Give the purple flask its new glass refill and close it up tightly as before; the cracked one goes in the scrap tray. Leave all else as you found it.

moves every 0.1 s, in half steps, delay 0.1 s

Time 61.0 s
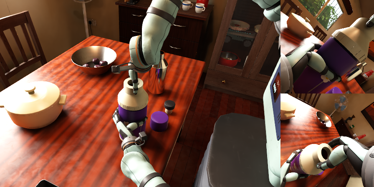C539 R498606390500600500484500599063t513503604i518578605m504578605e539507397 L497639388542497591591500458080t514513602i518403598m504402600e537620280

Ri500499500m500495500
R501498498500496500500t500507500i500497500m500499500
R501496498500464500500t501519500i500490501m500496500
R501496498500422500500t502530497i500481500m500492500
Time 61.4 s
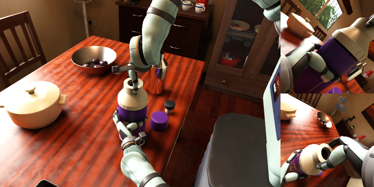C539 R498606390501600500479500598061t513503604i517577605m504576605e539507397 L497639388542497591591500458080t514513602i518403598m504402600e537620279

R502496501499400502500t502533495i500478499m500490499
R503498499497396501500i500478498m500489498e548528616
R502498501500396500500t501532494
R502498501500396500500m501490499
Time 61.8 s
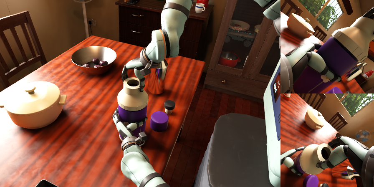C539 R498606389501600500418500558058t513505605i518576605m503575605e546508415 L497639388542497591591500458080t513513602i518403598m504402600e537620280

R501498498500394500500
R501498498499394502500e552508551
R501498498497396501500
R499498497498396499500
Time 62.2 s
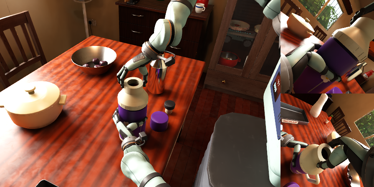C539 R498606390500600500402500482058t512505604i518576605m503575605e559512431 L497639388542497591591500458080t514513602i518403598m504402600e537620280

R498496496500396500500e464456438
R498496496500394500500
R501496496501394498500e461516472
R502496497500394500500e472548506
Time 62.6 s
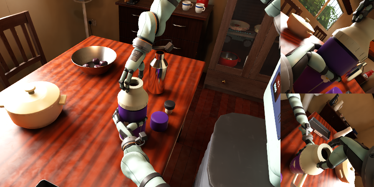C539 R497605389499600500445499416058t512504604i518575605m503575605e554505422 L497639388542497591591500458080t514513602i518403598m504402600e537620280

R503498499500396500500e471566514
R503498499501396498500e467574509
R501496498501396498500
R499498497501400498500t502528496i499482499m501492499
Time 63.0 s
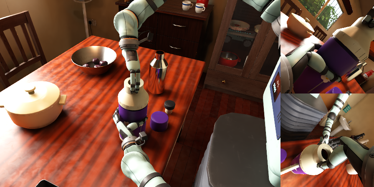C539 R498605390500600500522500402058t512504604i518575605m503575605e548517424 L497639388542497591591500458080t514513602i519403598m505403600e537620279

R499498494500432500500t500512500i500492500m500496500
R502496494500472500500t500499500i501500500m500500501
Rt500499500i500501500m500501500
R503498499t499499500i500502500m500502500
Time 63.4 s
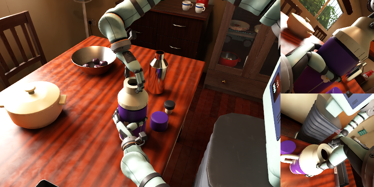C539 R498605390500600499559500419061t513502604i518576605m503576606e542523418 L497639388542497591591500458080t514513602i518403598m504402600e537620280

Rt499499500i500502500m500503499
Rt500496500i500504500m500505500
Rt500491500i500509500m500509500
Rt501490499i500511499m500511500
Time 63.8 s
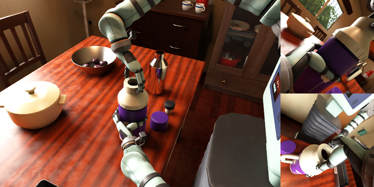C539 R498605390500600500559500419069t512499604i518580605m503580605e541523417 L497639388542497591591500458080t514513602i518403598m504402600e537620279

Ri500506499m500507500
Ri500501500
R502496497500506500500t500499500
R504498498500542500500
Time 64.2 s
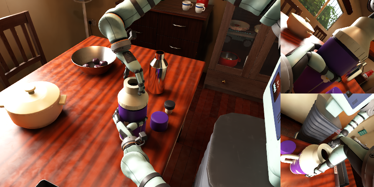C539 R498605390500600500558500419081t513490603i518588605m503589606e541523417 L497639388542497591591500458080t514513602i518403598m504402600e537620279

R503498499502584501500
R502496501500606500500
R503496499499610502500
R503496499499610502500
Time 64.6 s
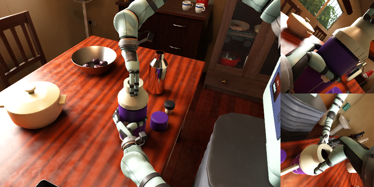C539 R498606390500600500499500400081t513490604i518588605m503589606e549519426 L497639388542497591591500458080t514513602i518403598m504402600e537620279

R501494498499612502500
R502496497499610502500
R501496496500610500500
R499496497500610500500
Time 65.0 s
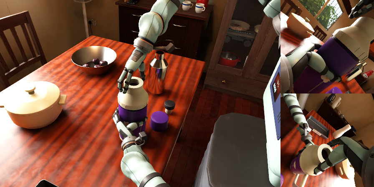C539 R498605389500600499425500434081t513490604i518588605m503589606e558509428 L497639388542497591591500458080t514513602i518403598m504402600e537620279

R500496500502608501500e477470451
R500496500502608501500e474494466
R501498498502610501500e469518482
R503500499502610501500e463534487
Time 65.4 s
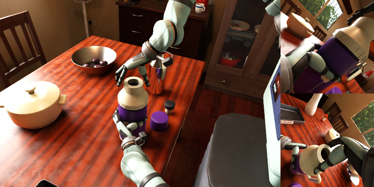C539 R497605390500600499401500512081t513490604i518588605m503589606e554502419 L497639388542497591591500458080t514513602i518403598m504402600e537620280

R503498499501608498500t500502501i500497501m501498500e456534473
R502498497501608498500t500505501i500495501m501496500
R502498494500604500500m500496500
R500498493502568501500t500506501i500497500m500496500
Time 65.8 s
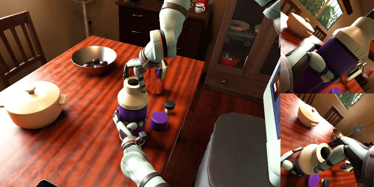C539 R498605390500600500442500581079t513494604i518584606m504586605e545507412 L497639388542497591591500458080t513513602i518403598m504402600e537620280

R499496494t500505500i500497500m500496500
R498496499500504500500i500497500m500496500
Rt500503500i500497500m500495500
Rt500504500i500497500m500495500
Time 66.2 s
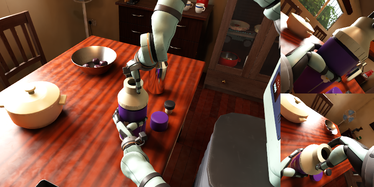C539 R498605390500600500460500592068t513499605i518580606m504581605e542506404 L497639388542497591591500458080t513513602i518403598m504402600e537620280

R501498498i500497500m500495500
Rt500504500m500495500
R503498499500494500500t500499500i500502500m500495500
R503498499500458500500t500509500i500496500m500497499
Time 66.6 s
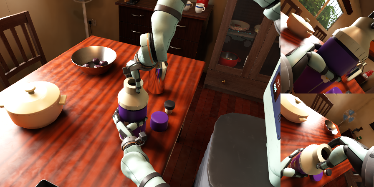C539 R498605390500600500459500591062t513502605i518578606m504577605e542507404 L497639388542497591591500458080t513513602i518403598m504403600e537620280

R501498498500414500500t500521499i500487500m500494499
R503496499499394502500t501532496i499480499m500491499
R503496499499390502500m501490499
R502496501500390500500t501531495i499480499m501488499
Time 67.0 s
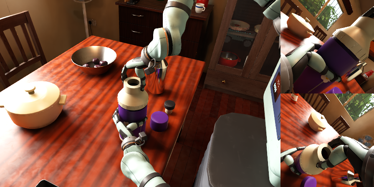C539 R498605389500600500413500549059t514505605i518576606m503576605e548509418 L497639388542497591591500458080t513513602i518403598m504402600e537620280

R500496500500390500500t500531495e559512563 Lt498466503i500517505m499517502
R501498498499390502500
R501498496497390501500
R499498497500388500500
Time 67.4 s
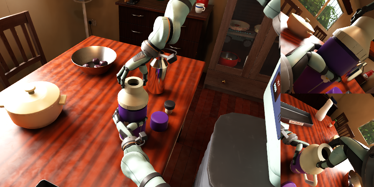C539 R498605390500600500405500469058t513505605i517576606m503576605e560511432 L497639388542497591591500458080t513513602i519403598m504402600e537620280

R498496496499390502500e452470432
R498496496500390500500e458510465
R501496498501390498500e468542498
R503498499501390498500e471562512
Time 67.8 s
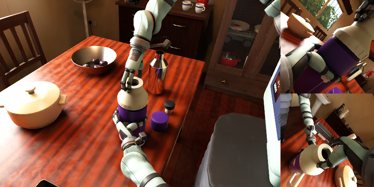C539 R498605389499600500461499408058t513504605i517575606m503575605e553506421 L497639388542497591591500458080t513513602i519403598m504403600e537620280

R503498499500392500500e466576511
R500498500500392500500e460574495
R500498500501396498500
R499490497501434498500
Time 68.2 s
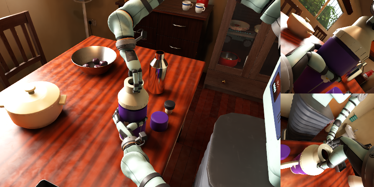C539 R498605390500600500541500409058t512504605i518575606m503575605e546519422 L497639388542497591591500458080t514513602i519403598m504403600e537620279

R501482496500476500500
R502484497
hold
hold
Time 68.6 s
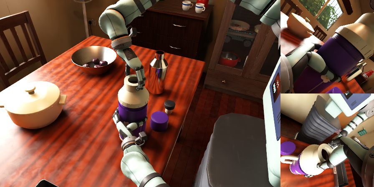C539 R498603390500600500559500419058t512504605i518575606m503575605e542521418 L497639388542497591591500458080t513513602i519403598m504403600e537620279

hold
hold
R501454498
R499412504500504500500
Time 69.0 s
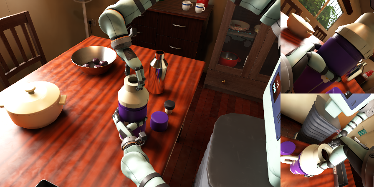C539 R498602389500600500559500419058t512504605i518575606m503575605e542521418 L497639388542497591591500458080t514513602i519403598m504403600e537620279

R494414527500524500500
R485438555500546500500
R479470579500556500500e531512547
R474500593500556500500
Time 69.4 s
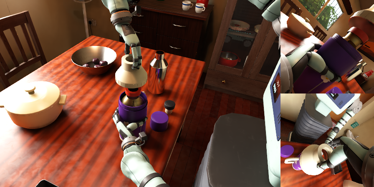C539 R495586398500600500538500408058t512504605i518575606m503575605e549513422 L497639388542497591591500458080t513513602i519403598m504403600e537620280

R475524592500558500500
R477544581500560500500t503531495
R481566564502560501500
R485582548502560501500
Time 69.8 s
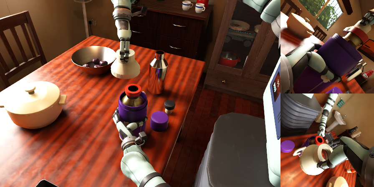C539 R489593417500600499494499400058t512504605i518575606m503575605e553520431 L497639388542497591591500458080t513513602i519403598m504403600e537620280

R492592531502558501500
R496600517502554501500
R499604504502550501500
R501604498502546501500
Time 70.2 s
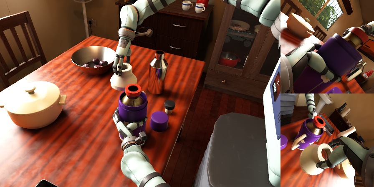C539 R487614424501600500453500412058t513504605i518576606m503575605e556530436 L497639388542497591591500458080t513513602i519403598m504403600e537620280

R501604496501546503500
R502604494501546503500
R503600495502544501500
R502592497502538501500
